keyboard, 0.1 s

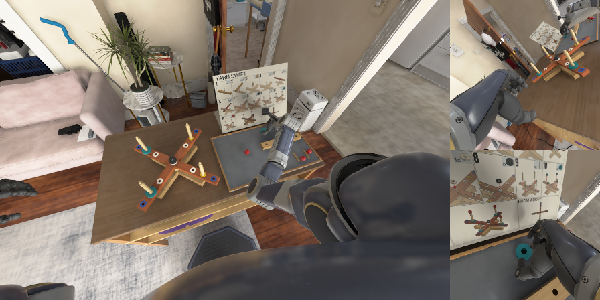R 225 635 575, -35 92 16, 43 0 90, 31, tips 15 15 108, 16 79 108, 6 43 75, -10 41 66, -22 39 59. L -558 426 107, 21 91 35, -48 41 -78, 56, tips 15 -11 125, 21 -82 126, 4 -82 125, -13 -83 122, -27 -84 109. Base. Head -19 56. Camera 670, 0 83 56, 100 0 0

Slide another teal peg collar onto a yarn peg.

R> f8 e1 x5 thumb 0 3 0 index 1 -3 0
